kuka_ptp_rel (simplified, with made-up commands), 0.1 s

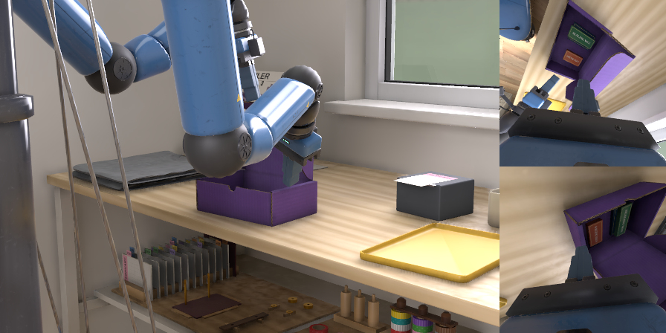R joints -3 5 103 16 -82 21, 555 -125 865, 40 30 -86, 19 90 40, 0. L joints -19 39 85 9 -113 -60, 619 -2 1022, 12 -19 -97, 99 13 10, 0. Torso joints 689. Base. Camera -773 -809 1166, 85 50 -18, 50 -86 -1

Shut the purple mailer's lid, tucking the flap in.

R: PTP_REL {A1 -0.03, A2 0.05, A3 -0.08, A4 -0.02, A5 0.02, A6 0.02}
L: PTP_REL {A1 -0.66, A2 4.42, A3 -7.91, A4 -1.95, A5 1.09, A6 -4.50}
